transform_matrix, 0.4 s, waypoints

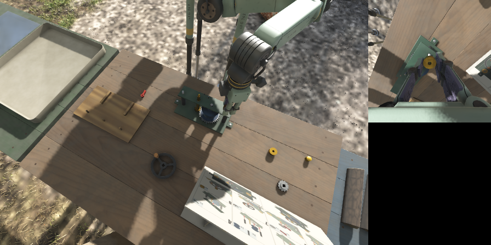R 653 163 955, 0 1 -100, 91 42 0, 28. Base. Camera 989 116 1496, -39 -14 -91, -29 96 -2
matrix: -0.419 0.908 -0.004 0.653 0.908 0.419 0.008 0.163 0.009 0.000 -1.000 0.955; gripper: 0.028
base: 0.000 0.000 0.000

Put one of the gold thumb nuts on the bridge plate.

matrix: -0.537 0.844 -0.005 0.651 0.844 0.537 0.007 0.170 0.008 0.000 -1.000 0.942; gripper: 0.000
